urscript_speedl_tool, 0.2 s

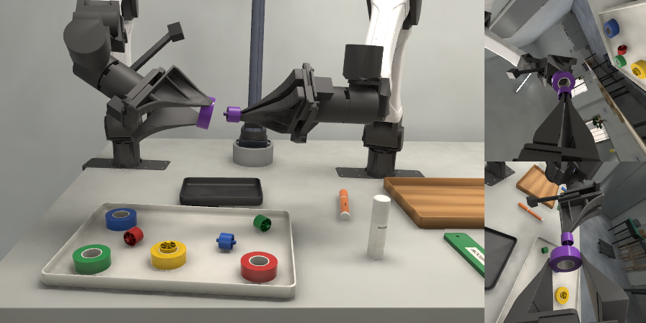R -60 147 711, 84 49 -23, 21 -68 -70, 51. L 10 157 714, -99 -6 -16, 7 70 -71, 4. Camera 1152, 1 31 95, 100 -2 0

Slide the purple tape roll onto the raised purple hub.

speedl(in_tool([0.034, 0.024, 0.033, -0.11, 0.15, 0.19]), a=5) # right
rq_move(116) # right
speedl(in_tool([0.004, 0.002, 0.008, 0.01, 0.02, -0.01]), a=5) # left
rq_move(255) # left
